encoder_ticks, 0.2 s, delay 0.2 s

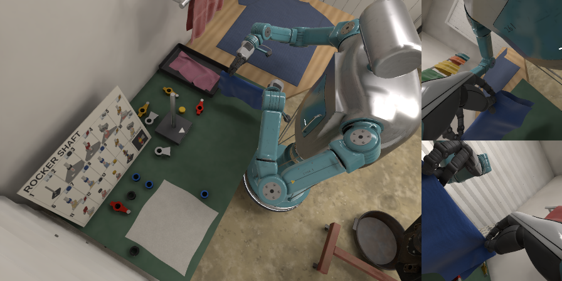R joints 35 38 -28 115 85 -42 -40, 495 -70 180, 38 57 -73, 21 71 67, 0, tips 16 47 123, 21 60 125, 5 42 123. L joints 61 35 -52 130 86 -68 -26, 332 4 181, 13 -28 -95, 27 93 -24, 0, tips 16 -57 120, 20 -70 124, 5 -37 120. Torso joints 305. Base. Camera 525 671 1012, -1 -44 -90, -97 -21 11
2451,2480,1728,3354,3020,1567,1595,0,16,47,123,21,60,125,5,42,123,2743,2441,1456,3530,3023,1271,1749,0,16,-57,120,20,-70,124,5,-37,120,305,0,0,2048

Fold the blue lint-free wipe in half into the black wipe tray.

2451,2480,1728,3354,3020,1567,1595,1,19,74,108,20,41,117,5,36,119,2743,2441,1456,3530,3023,1271,1749,0,19,-73,109,20,-55,120,5,-36,119,305,0,0,2048
